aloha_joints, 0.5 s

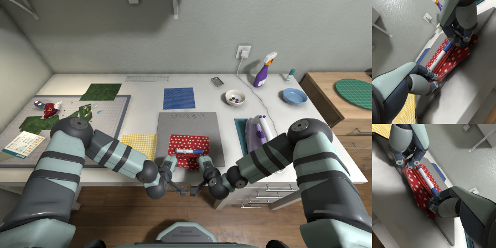R joints 87 23 38 124 -5 77 -55, 410 -68 141, 26 5 -96, 94 19 27, 0, tips 12 44 101, 19 48 105, 4 51 104, -10 42 100. L joints 86 20 48 123 30 76 -26, 410 54 141, 25 -6 -97, -95 20 -26, 0, tips 11 -43 100, 18 -49 105, 4 -51 104, -10 -44 101. Torso joints 809. Base. Head 0 52. Camera 129 -1 815, 61 0 -79, 0 -100 0
[1.500, 0.350, 0.830, 2.138, 0.523, 1.329, -0.454, 0.00, 0.011, -0.043, 0.100, 0.018, -0.049, 0.105, 0.004, -0.051, 0.104, -0.010, -0.044, 0.101, 1.518, 0.410, 0.661, 2.162, -0.093, 1.338, -0.967, 0.00, 0.012, 0.044, 0.101, 0.019, 0.048, 0.105, 0.004, 0.051, 0.104, -0.010, 0.042, 0.100, 0.809, 0.000, 0.000, 0.000, 0.001, 0.907]

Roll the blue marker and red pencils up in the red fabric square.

[1.498, 0.349, 0.828, 2.135, 0.524, 1.325, -0.455, 0.00, 0.017, -0.063, 0.088, 0.016, -0.030, 0.097, 0.004, -0.046, 0.102, -0.010, -0.042, 0.100, 1.515, 0.410, 0.662, 2.160, -0.092, 1.335, -0.968, 0.00, 0.018, 0.070, 0.082, 0.016, 0.029, 0.095, 0.004, 0.043, 0.101, -0.010, 0.042, 0.100, 0.808, 0.000, 0.000, 0.000, 0.000, 0.907]
